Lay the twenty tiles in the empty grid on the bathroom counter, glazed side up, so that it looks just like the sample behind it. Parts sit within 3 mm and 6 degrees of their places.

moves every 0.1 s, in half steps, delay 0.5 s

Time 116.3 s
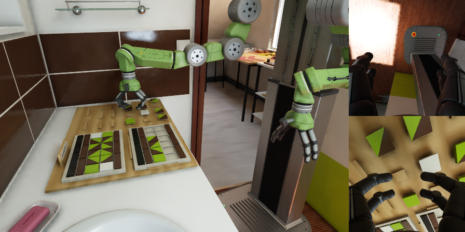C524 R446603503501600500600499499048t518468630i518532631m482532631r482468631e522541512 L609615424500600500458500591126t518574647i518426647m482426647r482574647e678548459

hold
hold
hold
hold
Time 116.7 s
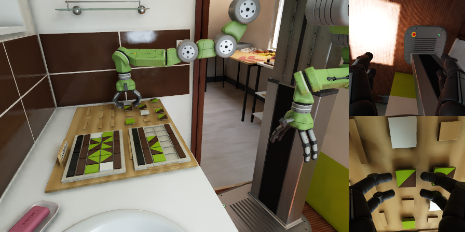C524 R439608516501600499597500524048t518468630i518532631m482532631r482468631e516539517 L609615424500600500458500591126t518574647i518426647m482426647r482574647e678548459

hold
hold
R501506496t500505500i500494500m500494500r500506500
R501512496t500511500i500489500m500489500r500511500
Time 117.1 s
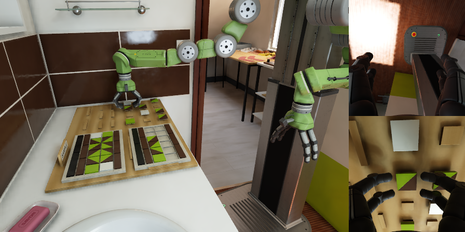C524 R439609516500600500597500525048t518468630i518532631m482532631r482468631e516539518 L609615424500600500458500591126t518574647i518426647m482426647r482574647e678548459

Rt500501500i500497499m500497499r500503499
R502500501500500500500t500503499i500494498m500494498r500506498
hold
Rt500503499
Rm500496499r500504499
Rt500503499i500496499m500496499r500505499
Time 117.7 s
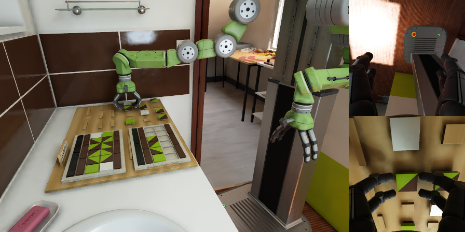C524 R439610516500600500597500525039t518472630i518527631m482528631r482473631e516540518 L609615424500600500458500591126t518574647i518426647m482426647r482574647e678548459

Ri500495498m500495498r500506498
R502498501t500504499i500494498m500494498
R503488499e498490499
R503476497500502500500e501484498 Le500496500
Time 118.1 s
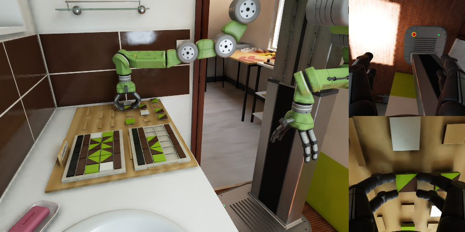C524 R439610516500600500597500525034t518474630i518524630m482525630r482475630e516540518 L609615424500600500458500591126t518574647i518426647m482426647r482574647e678548459

R510466480500512500500
R525466458500526500500
R538468433499542502500
R548478413497554501500
R553488405496560500500
R554496403496562499500
